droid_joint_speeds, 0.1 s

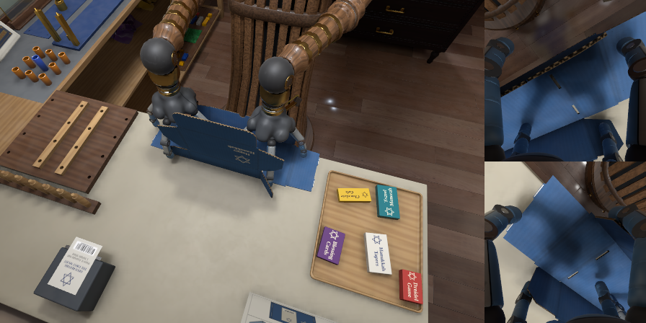R joints 7 -10 -16 102 -3 -91 -82, 457 -163 840, 3 0 -100, 0 100 0, 174, tips 0 -97 179, 97 0 179, 0 96 179, -96 0 179. L joints -31 -13 7 102 -4 -82 -49, 445 120 818, 15 4 -99, -28 96 0, 195, tips 0 110 179, 109 0 179, 0 -110 179, -109 0 179. Torso joints 617. Base. Camera 879 185 1555, -45 -16 -88, -31 95 -2

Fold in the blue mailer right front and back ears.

[-0.02, -0.02, -0.02, 0.01, -0.02, 0.05, 0.03, 0.19, 0.000, 0.016, 0.000, -0.035, 0.000, -0.002, 0.000, -0.036, -0.002, 0.019, 0.000, -0.002, 0.00, 0.00, 0.00, 0.00, 0.00, 0.00, 0.00, 0.05, 0.000, 0.000, 0.000, 0.000, 0.000, 0.000, 0.000, 0.000, 0.000, 0.000, 0.000, 0.000, 0.000, 0.000, 0.000, 0.00]
